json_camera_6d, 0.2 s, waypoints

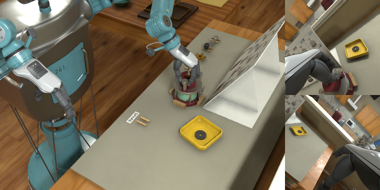R -228 28 902, 3 73 68, 83 36 -42, 96, tips 15 -12 123, 21 106 124, 4 106 125. L 152 -53 1240, 3 73 68, -93 -22 28, 16, tips 15 -30 125, 24 -61 126, 7 -61 127. Base. Camera 944, -3 -73 -68
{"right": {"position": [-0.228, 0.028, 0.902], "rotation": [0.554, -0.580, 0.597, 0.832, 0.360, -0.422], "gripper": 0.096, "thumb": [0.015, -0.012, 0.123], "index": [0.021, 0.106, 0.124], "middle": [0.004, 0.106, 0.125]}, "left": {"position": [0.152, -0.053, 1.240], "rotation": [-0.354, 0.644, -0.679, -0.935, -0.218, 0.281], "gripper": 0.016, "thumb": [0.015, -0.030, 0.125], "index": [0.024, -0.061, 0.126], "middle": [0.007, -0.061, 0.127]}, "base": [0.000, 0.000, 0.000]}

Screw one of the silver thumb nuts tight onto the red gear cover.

{"right": {"position": [-0.228, 0.028, 0.902], "rotation": [0.554, -0.580, 0.597, 0.832, 0.360, -0.422], "gripper": 0.096, "thumb": [0.015, -0.012, 0.123], "index": [0.021, 0.106, 0.124], "middle": [0.004, 0.106, 0.125]}, "left": {"position": [0.151, -0.053, 1.241], "rotation": [-0.555, 0.577, -0.599, -0.831, -0.358, 0.426], "gripper": 0.000, "thumb": [0.017, -0.051, 0.118], "index": [0.022, -0.052, 0.122], "middle": [0.006, -0.053, 0.122]}, "base": [0.000, 0.000, 0.000]}
